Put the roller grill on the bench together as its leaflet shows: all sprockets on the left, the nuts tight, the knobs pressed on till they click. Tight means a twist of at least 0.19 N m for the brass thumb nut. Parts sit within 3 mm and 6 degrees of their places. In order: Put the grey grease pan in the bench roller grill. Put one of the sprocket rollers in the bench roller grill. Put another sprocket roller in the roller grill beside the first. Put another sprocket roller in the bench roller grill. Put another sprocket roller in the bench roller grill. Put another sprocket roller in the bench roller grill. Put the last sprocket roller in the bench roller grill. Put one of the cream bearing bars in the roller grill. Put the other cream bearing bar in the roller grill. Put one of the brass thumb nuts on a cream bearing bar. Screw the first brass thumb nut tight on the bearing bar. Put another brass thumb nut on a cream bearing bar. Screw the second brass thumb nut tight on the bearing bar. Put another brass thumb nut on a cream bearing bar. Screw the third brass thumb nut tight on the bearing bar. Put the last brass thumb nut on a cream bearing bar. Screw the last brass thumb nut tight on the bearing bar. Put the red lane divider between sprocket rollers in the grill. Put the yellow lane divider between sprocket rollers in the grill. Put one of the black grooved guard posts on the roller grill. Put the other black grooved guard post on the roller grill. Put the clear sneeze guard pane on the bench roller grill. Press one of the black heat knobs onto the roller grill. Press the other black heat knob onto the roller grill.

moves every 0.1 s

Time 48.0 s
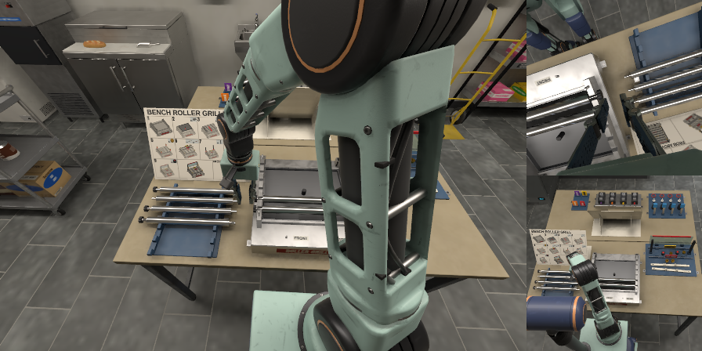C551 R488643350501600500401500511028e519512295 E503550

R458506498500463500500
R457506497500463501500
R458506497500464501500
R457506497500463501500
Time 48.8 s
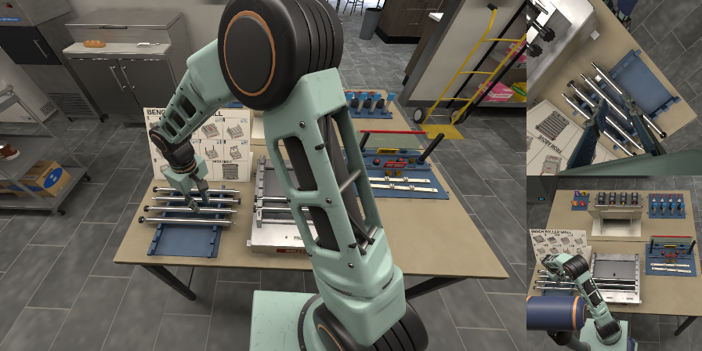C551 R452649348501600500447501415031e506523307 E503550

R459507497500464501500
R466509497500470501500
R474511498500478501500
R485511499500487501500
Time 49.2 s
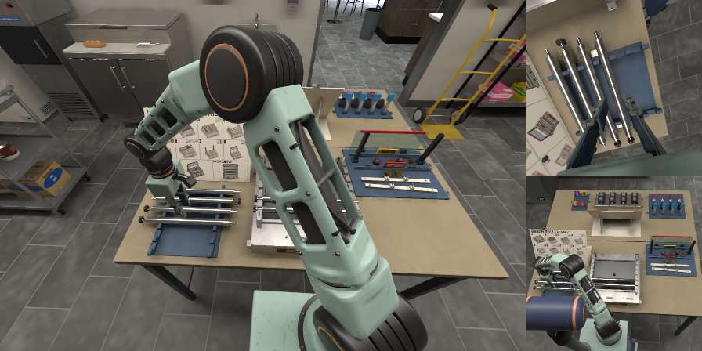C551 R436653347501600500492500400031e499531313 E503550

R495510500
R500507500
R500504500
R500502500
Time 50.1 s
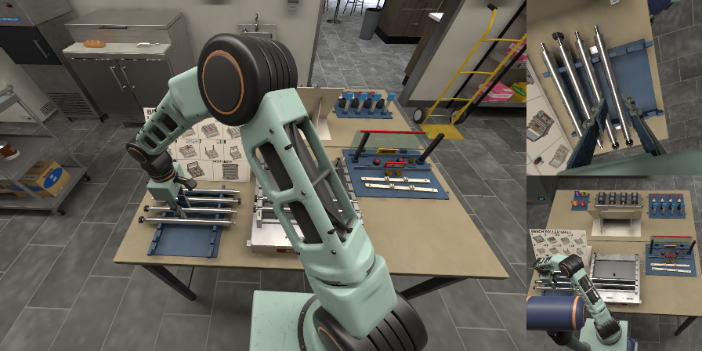C551 R436656347500600500494500400031e498533314 E503550

R499522498
R499527499
R499527500
R500527500
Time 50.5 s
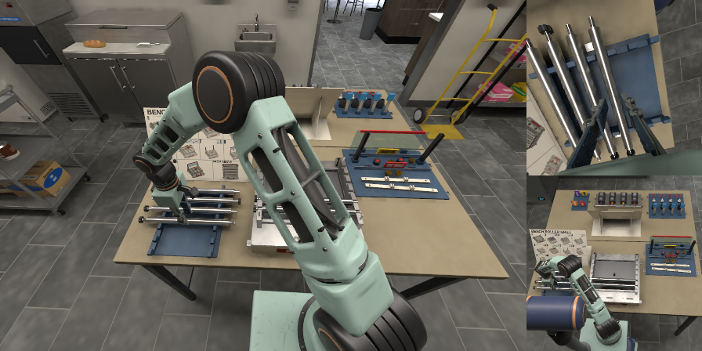C551 R435667346501600500494500400031e494538317 E503550

R500526500
R500515500
R500504500
hold
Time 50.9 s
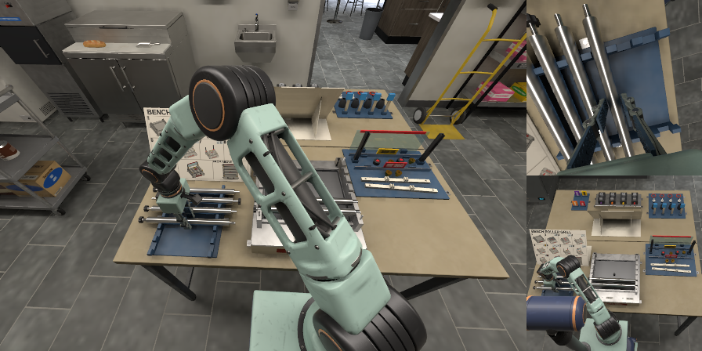C551 R435674346501600500494500400031e492542319 E503550

R500500500500500501483
hold
hold
hold
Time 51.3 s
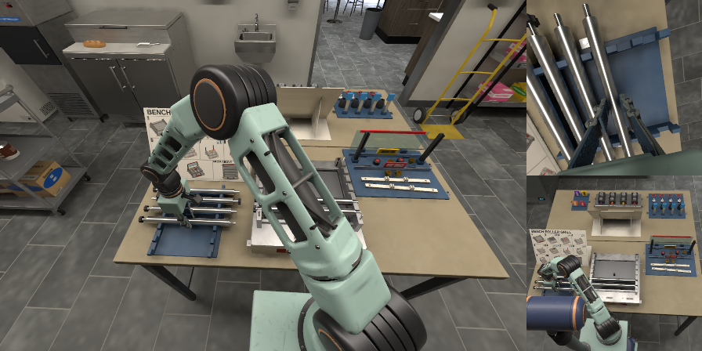C551 R435674346500600500494500400024e492542319 E503550

hold
hold
R500483500
R503466500
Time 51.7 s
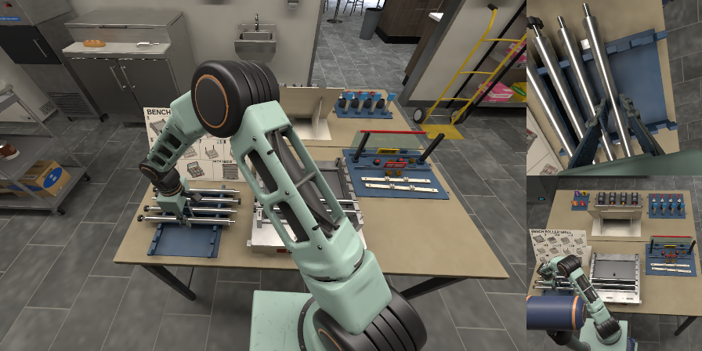C551 R436672346500600500494500400023e493541318 E503550

R514453502
R526448505
R536448506500500499500
R542453507
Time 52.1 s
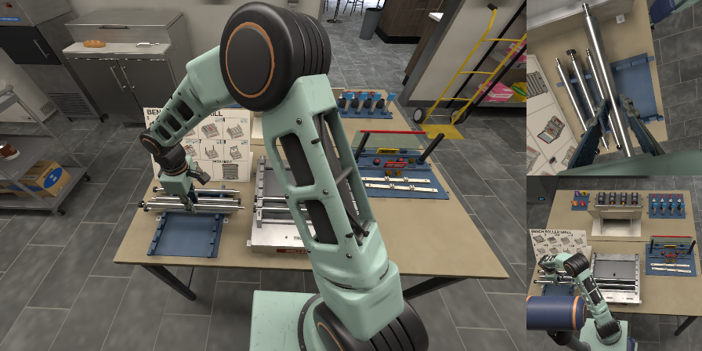C551 R447648348499600501494501400023e505527312 E503550

R551469509
R560486511
R563496511
R564498511
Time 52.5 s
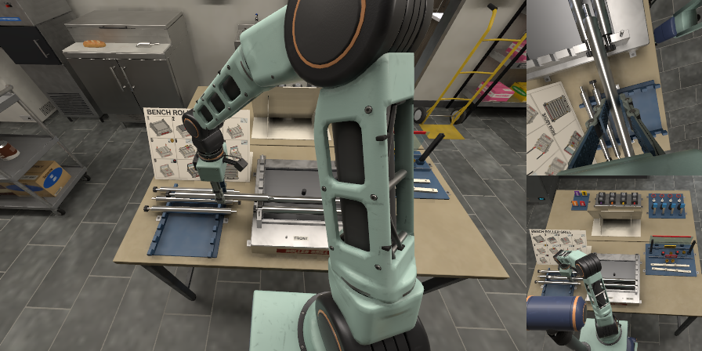C551 R473642352499600500493500400023e521517305 E503550

R562498510
R563498511
R562498511
R564499511
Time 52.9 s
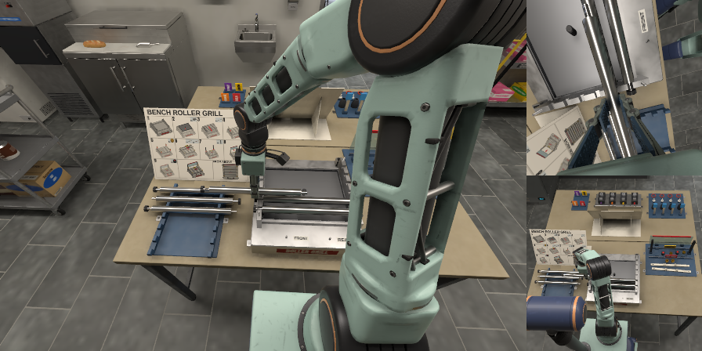C551 R500641356499600500494500400023e533513300 E503550

R563499511
R563499511
R563499511
R561499511500500500500
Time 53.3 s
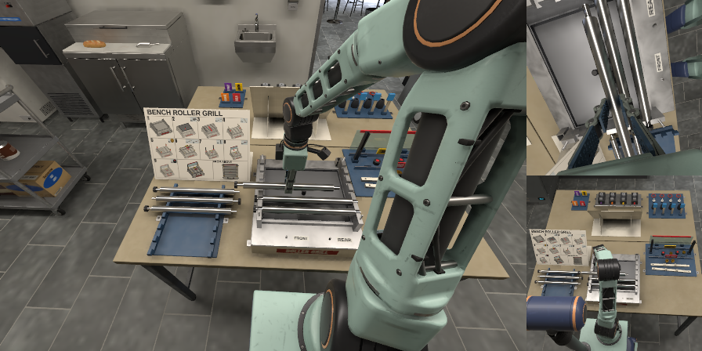C551 R528641360499600500494500400023e543511298 E503550

R551501509
R538504506
R521507503
R506508501
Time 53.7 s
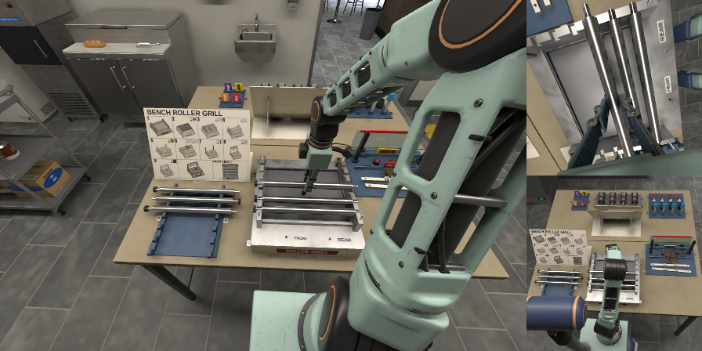C551 R542644362499600500494500400023e550513298 E503550

R500507500
R499504500
R500501500
R500500500
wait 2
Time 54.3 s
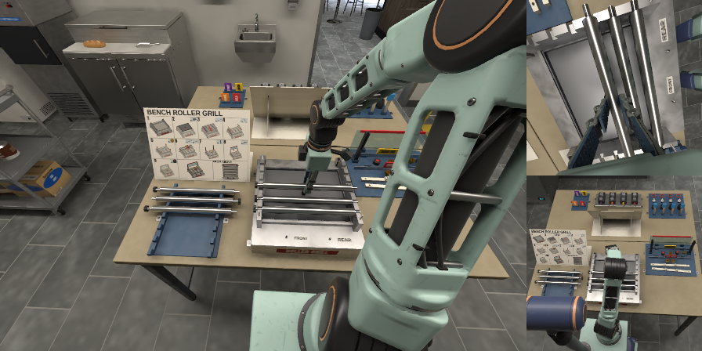C551 R542645362499600500494500400023e550514300 E503550

hold
R500500500
hold
R500501499
R500503499
R500504500
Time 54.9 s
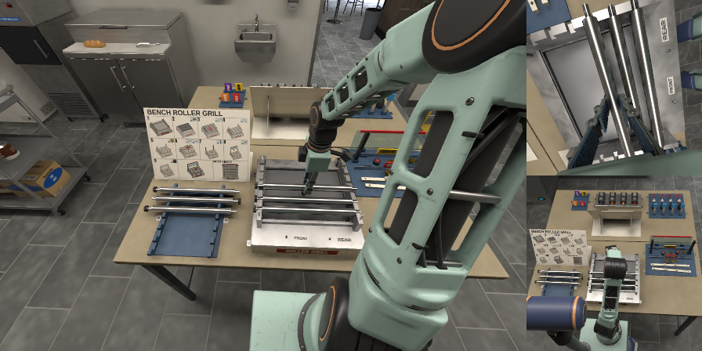C551 R542647362499600500494500400023e550514300 E503550

R500505500
R500504500
R500504500
R500504500
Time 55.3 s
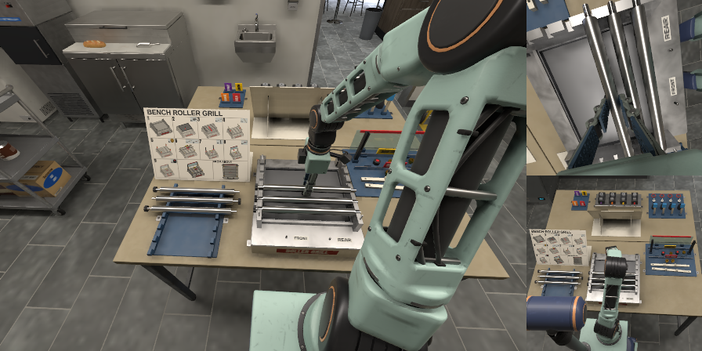C551 R542648362499600500494500400023e550515302 E503550

R500504500
R499504500
R499504500
R500505500
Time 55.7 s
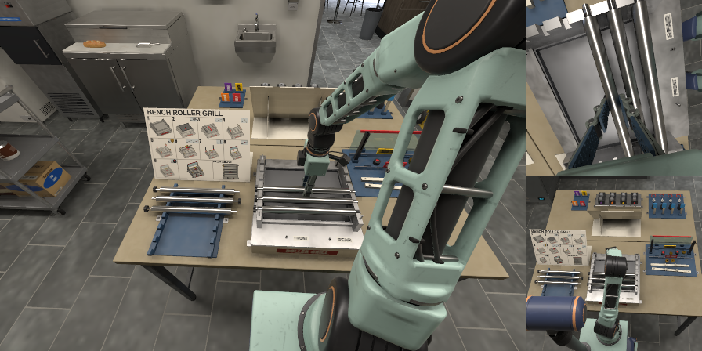C551 R541651362499600500494500400023e551516303 E503550

R501505500
R500503500
R500499500
hold
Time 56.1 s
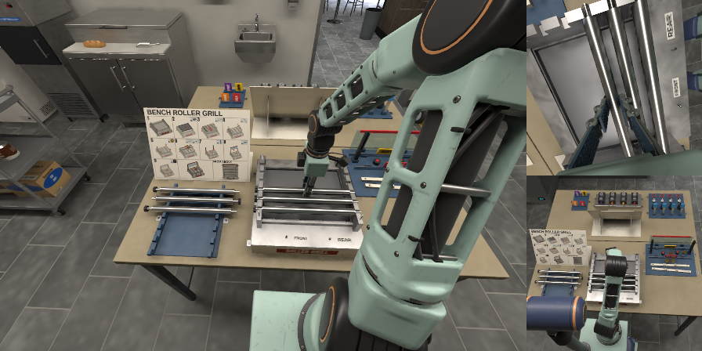C551 R542652362499600500494500400023e551516304 E503550

hold
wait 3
R500500500500500500510
R500500500500500500504
hold
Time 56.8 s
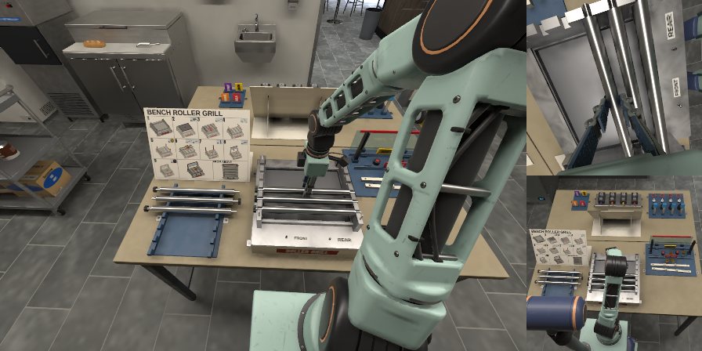C551 R542652362499600500494500400027e551516304 E503550

hold
R500499500
R500486500
R499472500
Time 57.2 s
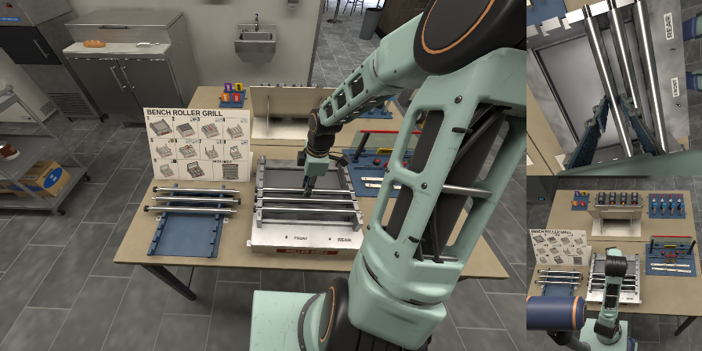C551 R542650362499600500494500400028e550515302 E503550

R490473499
R477485498
R460497498
R447504497
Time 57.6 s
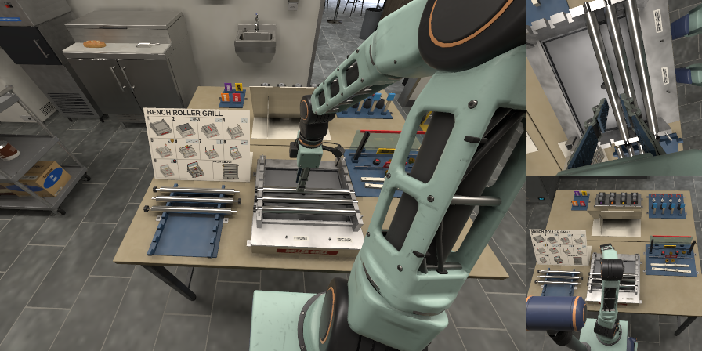C551 R535642362499600500494500400028e546512298 E503550

R440504496
R439501496
R437500496
R438501496500500500503
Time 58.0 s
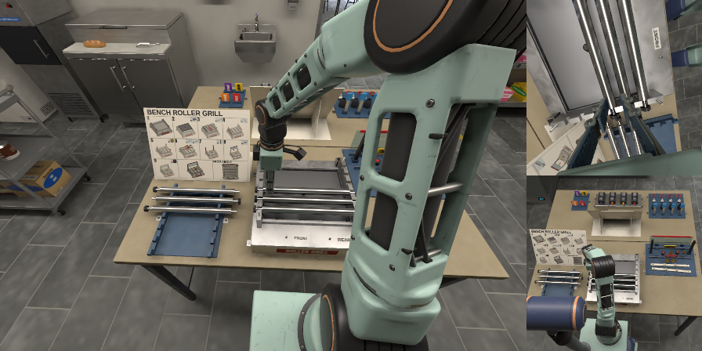C551 R509643361500600500494500400028e536514303 E503550

R438503496
R438505496
R438507496
R439508496
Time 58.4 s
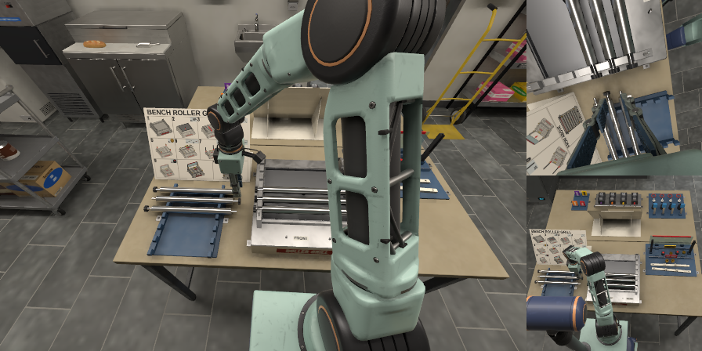C551 R478645360501600500494500400031e524519309 E503550

R440509497
R440509497
R438508497
R441508496
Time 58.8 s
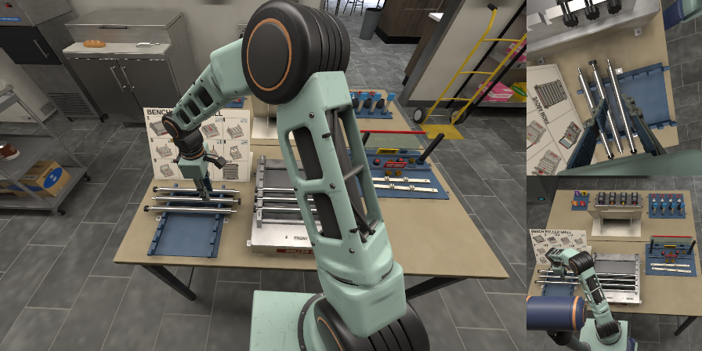C551 R452649359501600500494500400031e509528315 E503550

R451510496
R464513498
R481512500
R494510500
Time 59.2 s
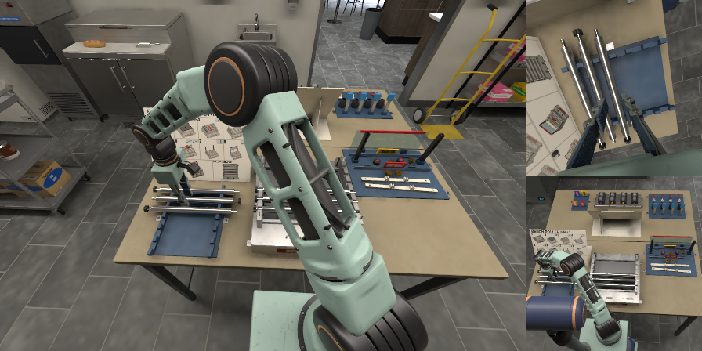C551 R436654358501600500494500400031e498536318 E503550

R500507500
R501504500
R500502501
R500501500
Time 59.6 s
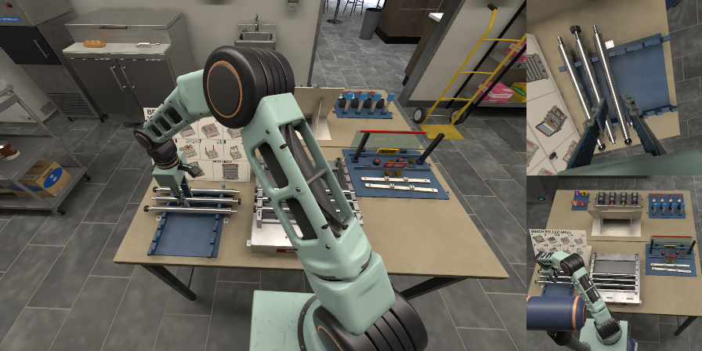C551 R436656358500600500494500400031e497537318 E503550

hold
R500500500
hold
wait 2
R500511500
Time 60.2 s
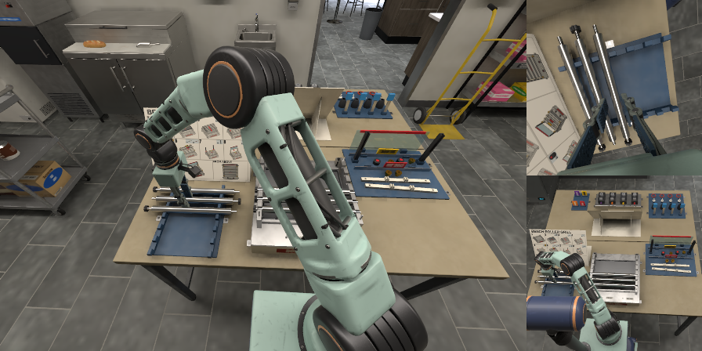C551 R436656358500600500494500400031e497537318 E503550

R500522500
R500529500
R500528501
R500527500
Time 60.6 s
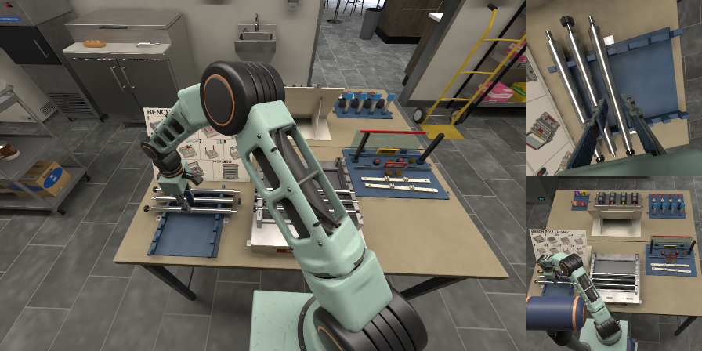C551 R436667358500600500494500400031e495543321 E503550

R500524500
R500515500
R500505500
hold
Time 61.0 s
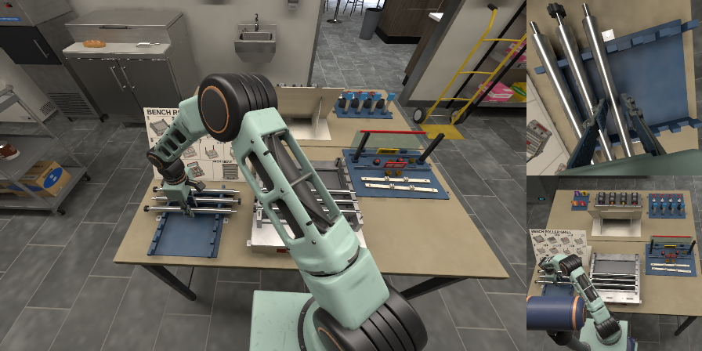C551 R436674358500600500494500400031e493547323 E503550

R500500500500500500484
hold
hold
hold
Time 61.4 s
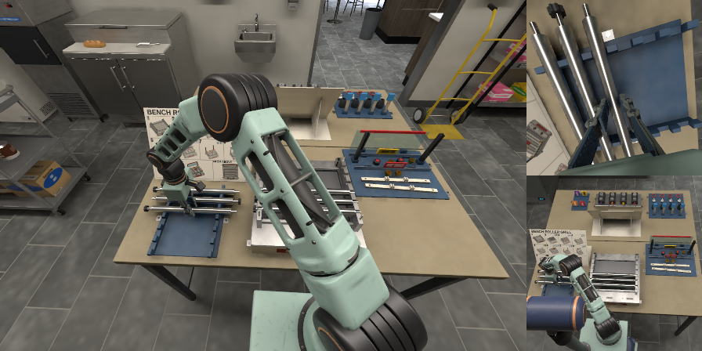C551 R436674358500600500494500400024e493547323 E503550

hold
hold
R501484500
R503466501
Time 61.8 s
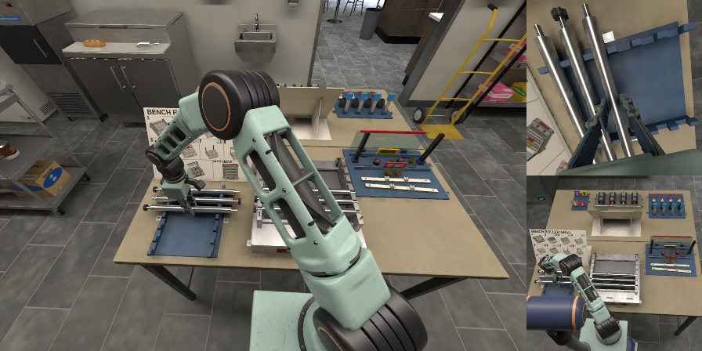C551 R436669358500600500494500400024e494545322 E503550

R514452502
R527448504
R536449506
R543454507
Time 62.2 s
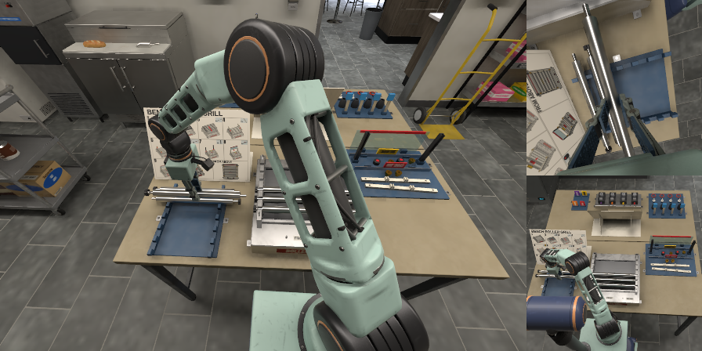C551 R448648360499600501494501400024e505531316 E503550

R551471507
R558488508
R563496510
R563497510
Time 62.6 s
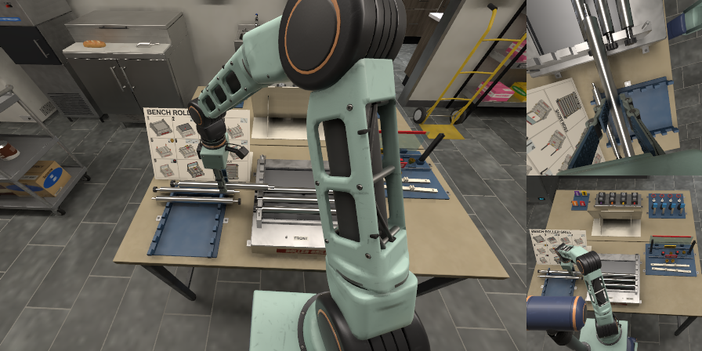C551 R473642363499600500494500400024e520521311 E503550

R563498509500500499500
R563498509
R562498510
R564499510
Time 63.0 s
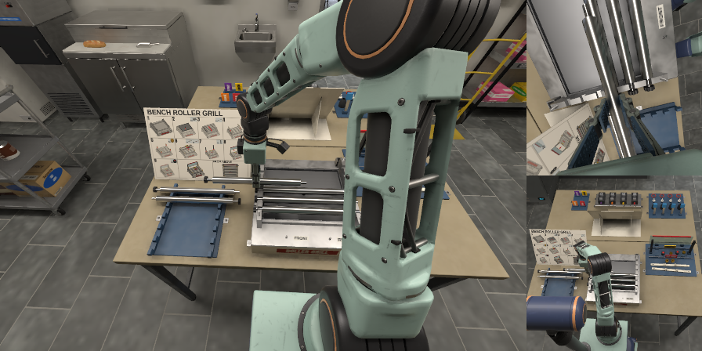C551 R501642367499600500494500400024e533516307 E503550

R562499509
R563499510
R563499510
R562500509
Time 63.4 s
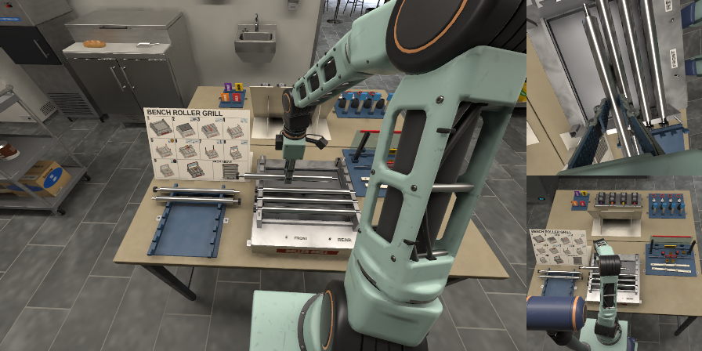C551 R528641370499600500494500400024e544515305 E503550

R551502507
R538504506
R520507504
R506508501
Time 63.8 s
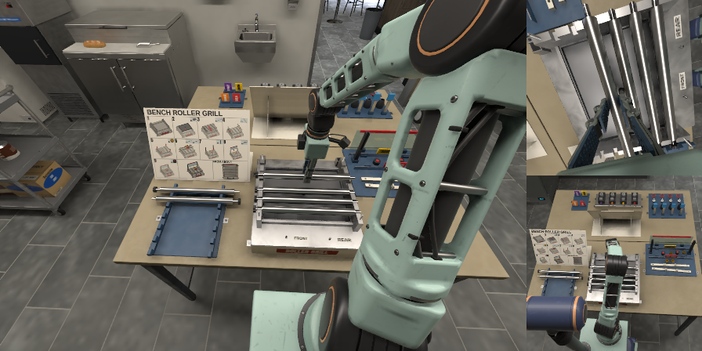C551 R542644372500600500494500400024e551517305 E503550

R500507500
R499504500
hold
R500500500
hold
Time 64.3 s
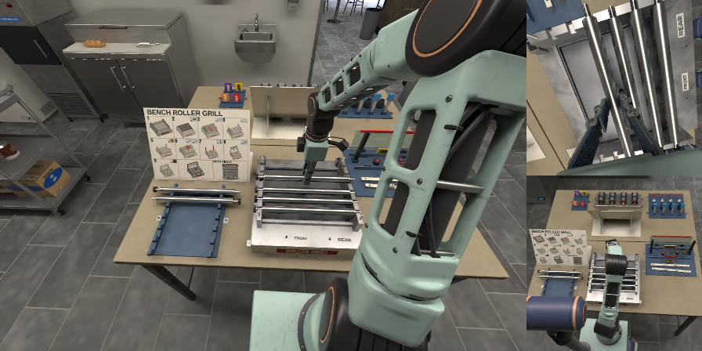C551 R542646372500600500494500400024e551518307 E503550

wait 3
R499500500
R499501500
R499503500
R500505500
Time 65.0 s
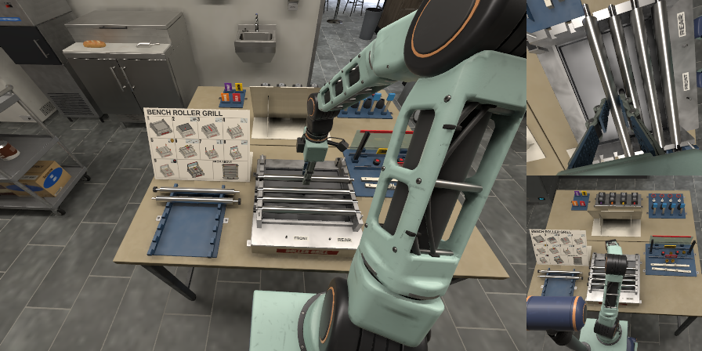C551 R542646372500600500494500400024e551518307 E503550

R500505499
R500505499
R500505500
R500505500
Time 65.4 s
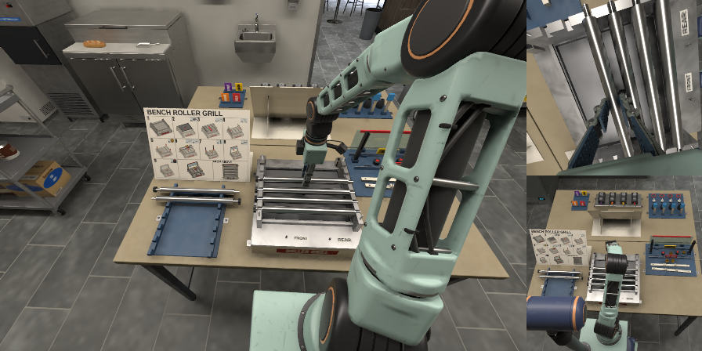C551 R542649372500600500494500400024e551519309 E503550

R500504500
R500504500
R500505500
R500504500
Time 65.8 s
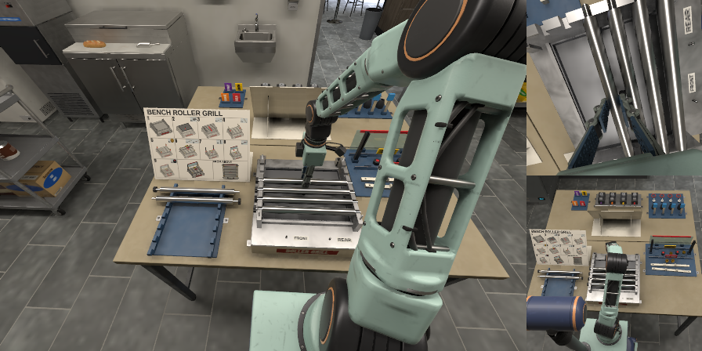C551 R542652372500600500494500400024e551520310 E503550

hold
R500499500
hold
hold
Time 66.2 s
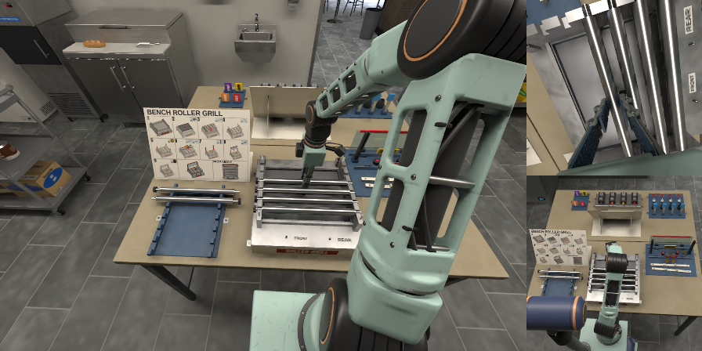C551 R542651372500600500494500400024e551520310 E503550

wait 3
R500500500500500500510
R500500500500500500504
R500493500
R500479500
R494472499
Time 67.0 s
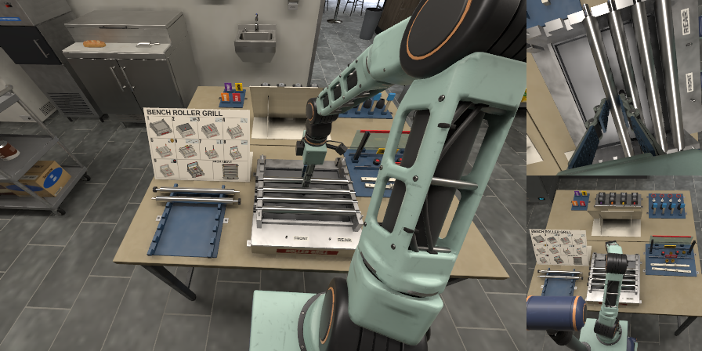C551 R542648372500600500494500400026e551518307 E503550

R479479498
R462493498
R449501499
R442503498
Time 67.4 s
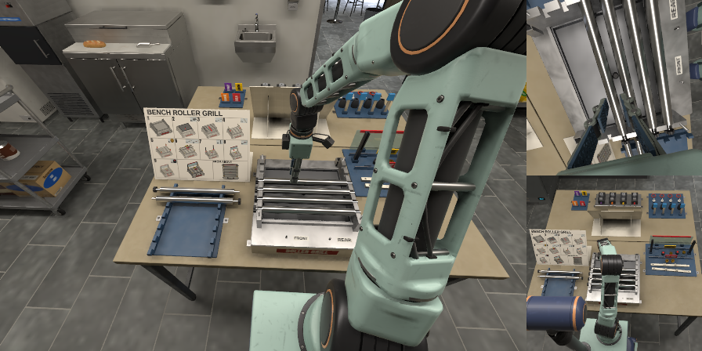C551 R527643372500600500494500400028e545516306 E503550

R441502497
R440500496
R439500497
R439502497
